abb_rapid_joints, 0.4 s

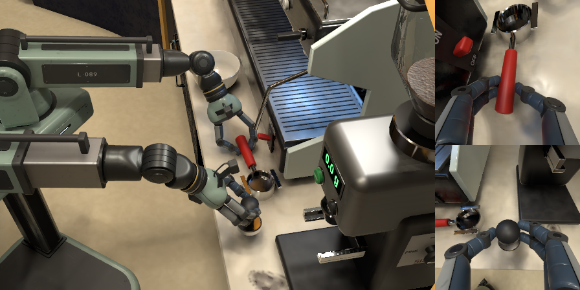R joints -29 89 113 11 -44 71, 649 200 101, 55 46 -70, 67 -74 4, 34, tips 0 -26 145, 12 25 146, -12 26 147. L joints 41 81 26 35 -62 -8, 530 417 22, 60 -16 -79, -61 -72 -31, 22, tips 0 19 145, 12 -19 146, -12 -20 147. Torso joints 666. Camera 905 -370 936, -35 60 -72, 87 49 -1
T_ROB_R: MoveAbsJ [-29.0,88.7,113.1,11.0,-44.4,71.4], vmax, fine, tool0;
T_ROB_R: g_MoveTo 33.9;
T_ROB_R: Set_thumb [0.0,-25.7,145.1];
T_ROB_R: Set_index [11.5,24.6,146.4];
T_ROB_R: Set_middle [-11.5,25.9,146.7];
T_ROB_L: MoveAbsJ [40.6,80.9,25.8,35.3,-62.3,-8.3], vmax, fine, tool0;
T_ROB_L: g_MoveTo 21.6;
T_ROB_L: Set_thumb [0.0,19.1,144.8];
T_ROB_L: Set_index [11.5,-18.8,146.2];
T_ROB_L: Set_middle [-11.5,-20.5,146.7];
Set_torso [665.7];

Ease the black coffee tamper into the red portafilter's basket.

T_ROB_R: MoveAbsJ [-38.4,91.4,138.4,1.0,-45.3,77.1], vmax, fine, tool0;
T_ROB_R: g_MoveTo 19.2;
T_ROB_R: Set_thumb [0.0,-10.2,140.2];
T_ROB_R: Set_index [11.5,14.4,143.7];
T_ROB_R: Set_middle [-11.5,13.4,143.2];
T_ROB_L: MoveAbsJ [40.6,80.9,25.8,35.3,-62.2,-8.3], vmax, fine, tool0;
T_ROB_L: g_MoveTo 6.6;
T_ROB_L: Set_thumb [0.0,9.7,141.7];
T_ROB_L: Set_index [11.5,-11.3,144.2];
T_ROB_L: Set_middle [-11.5,-12.0,144.5];
